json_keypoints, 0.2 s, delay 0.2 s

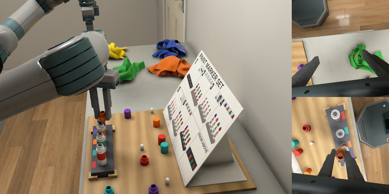R 474 -47 149, 0 0 -100, -90 43 -1, 29. L 456 397 243, 0 0 -100, 0 100 0, 128. Camera 496 -974 746, 12 86 -50, 99 -16 -4
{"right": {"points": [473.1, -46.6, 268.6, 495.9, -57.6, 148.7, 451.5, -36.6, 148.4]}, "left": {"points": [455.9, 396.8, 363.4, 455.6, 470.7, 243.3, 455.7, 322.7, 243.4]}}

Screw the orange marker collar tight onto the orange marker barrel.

{"right": {"points": [460.1, -40.8, 257.0, 469.7, -43.2, 137.0, 450.3, -38.1, 137.0]}, "left": {"points": [456.3, 396.1, 363.4, 456.1, 470.2, 243.5, 456.2, 322.2, 243.3]}}
